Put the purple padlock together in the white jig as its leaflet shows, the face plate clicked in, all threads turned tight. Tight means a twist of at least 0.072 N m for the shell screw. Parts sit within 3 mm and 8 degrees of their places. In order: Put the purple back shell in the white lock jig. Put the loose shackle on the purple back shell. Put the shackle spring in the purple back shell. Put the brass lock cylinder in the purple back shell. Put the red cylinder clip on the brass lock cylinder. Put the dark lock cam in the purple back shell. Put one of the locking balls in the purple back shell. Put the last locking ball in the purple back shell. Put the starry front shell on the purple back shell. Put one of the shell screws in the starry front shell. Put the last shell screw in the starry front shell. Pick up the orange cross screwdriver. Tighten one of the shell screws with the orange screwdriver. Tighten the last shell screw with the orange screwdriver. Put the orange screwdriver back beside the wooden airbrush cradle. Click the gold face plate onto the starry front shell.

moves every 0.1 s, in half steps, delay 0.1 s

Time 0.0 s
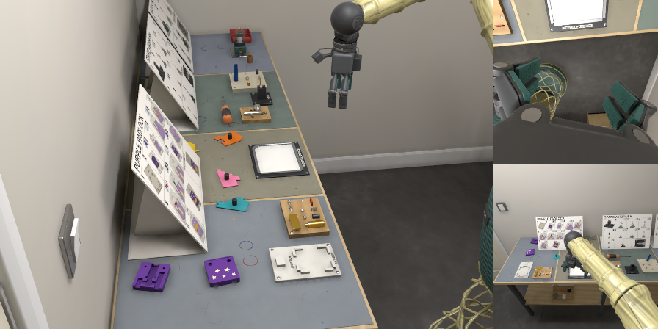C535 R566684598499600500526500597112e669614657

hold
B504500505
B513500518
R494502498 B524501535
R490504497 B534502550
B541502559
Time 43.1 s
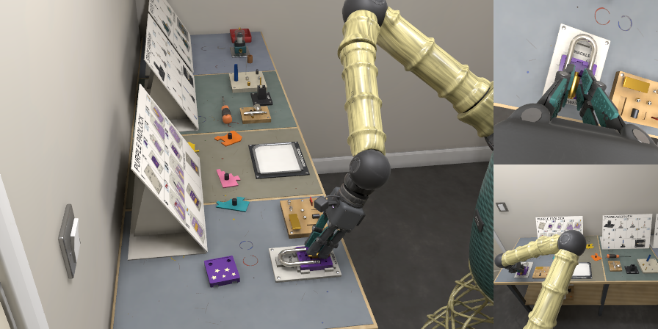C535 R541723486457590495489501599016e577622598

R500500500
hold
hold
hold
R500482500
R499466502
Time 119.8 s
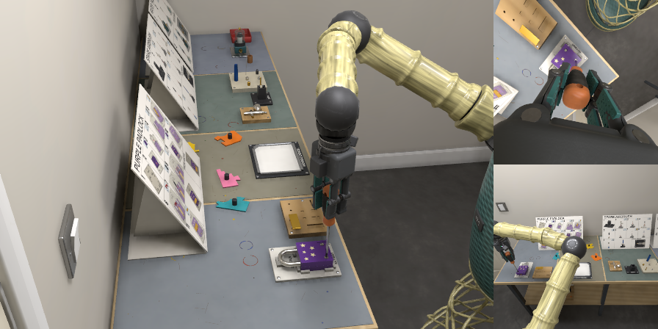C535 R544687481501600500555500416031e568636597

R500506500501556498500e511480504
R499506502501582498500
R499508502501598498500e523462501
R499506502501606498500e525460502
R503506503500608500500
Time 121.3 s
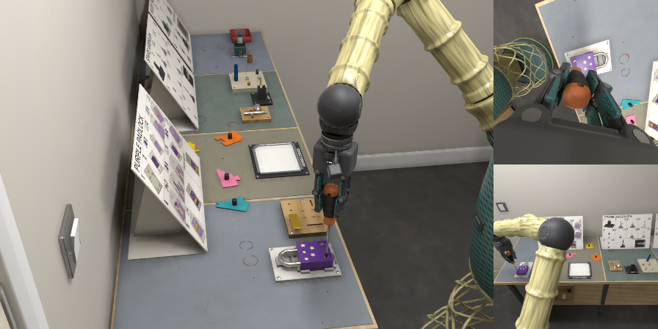C535 R545687482499600498421501562031e596596586

R503506499503608499500
R503506497503608499500e556448436
R502506494504608499500
R502506494504608499500e559452422
R499506497503608499500
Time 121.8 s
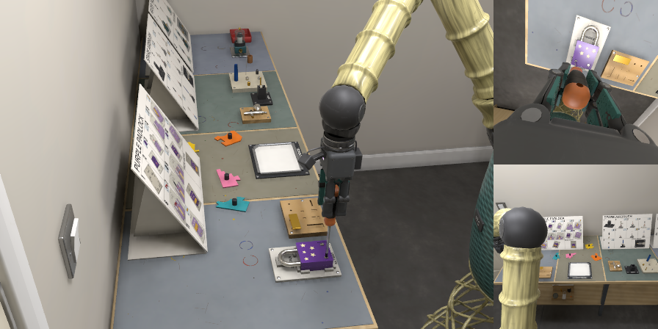C535 R546687481499600499511501599031e612582570

R501506498502608501500e561462417
R501506498502610501500
R497506495504606499500
R497506497504592499500e546484416
R496506501503572499500
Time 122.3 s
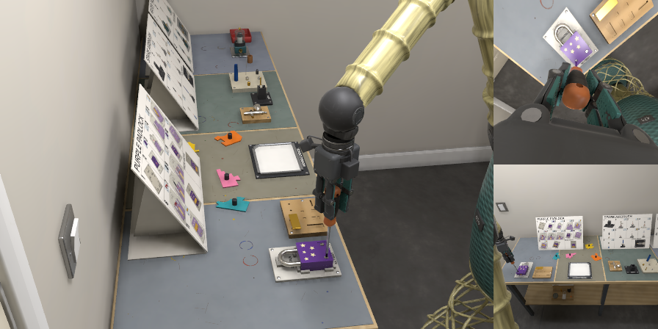C535 R545687480500600500584500554031e625575552

R499506504500542500500
R499506502
hold
R501506498502500501500
hold
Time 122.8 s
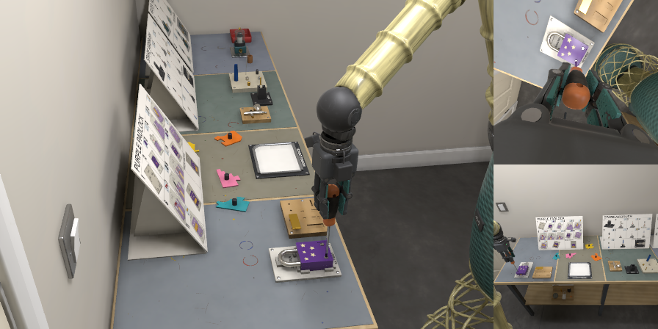C535 R545687480500600500596500530031e629573544

R500504500
R501500498502500501500
R501490498
R501482498502496501500
R502480501500476500500
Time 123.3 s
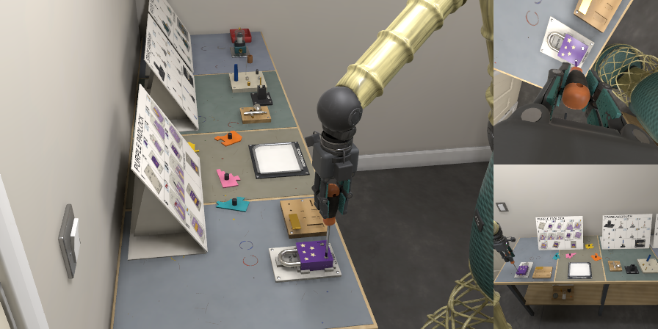C535 R545686480500600501596500530031e630573543

R502486501500450500500
R501492503498422499500e460512571
R504496501498402499500e444522589
R503498505498394499500
R501500504498392499500e437534585
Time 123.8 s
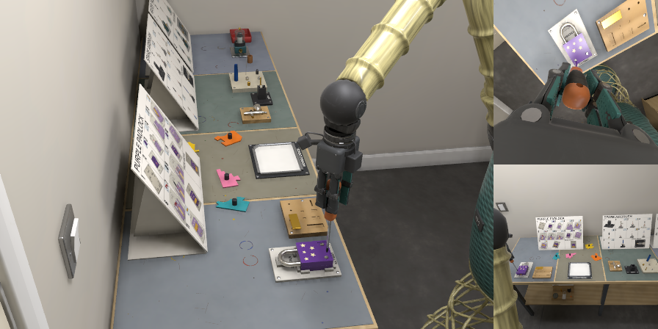C535 R546683481499600501557500582030e623575557

R501500503498392499500
R502500501500392500500e436546574
R502500501500390500500
R499502504498392499500
R501502504498392499500e440556561
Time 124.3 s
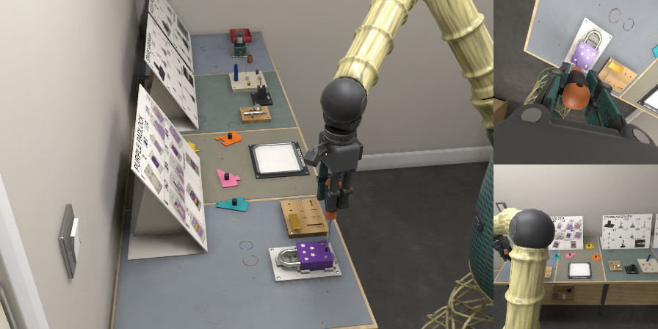C535 R545683482499600499450500587030e603589581

R499500504498390499500
R500500500500392500500e445560545
R503502499499392502500
R499502502497392501500e449562534
R497500501498392499500
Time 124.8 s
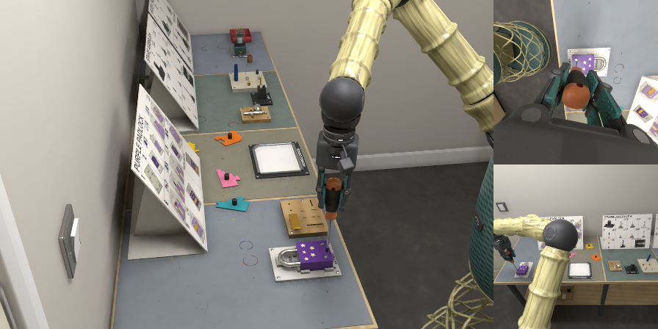C535 R546683483500600498400500501030e589606594

R496502499500392500500e453562521
R497502495500392500500
R499500496500390500500e458560514
R498500499498392499500
R498502499498392499500e466554508
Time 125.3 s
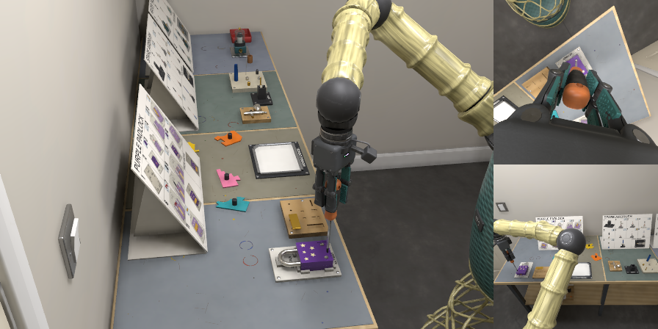C535 R545683482501600498440499420030e579619597

R504500495499392502500e467552504
R504500495499390502500
R501500496500394500500e472548497
R501500496500412500500
R501500496500434500500
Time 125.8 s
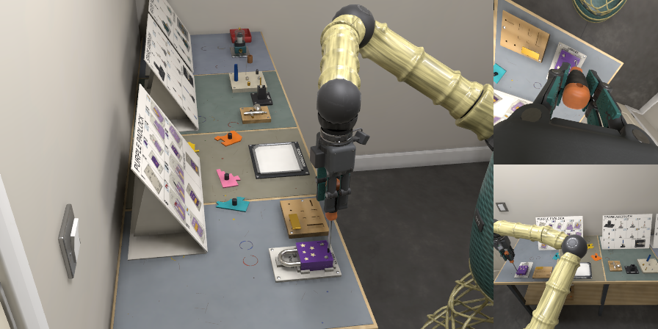C535 R545684482502600500534499406030e570633599

R503500497500464500500e490516499
hold
R499500502
hold
hold
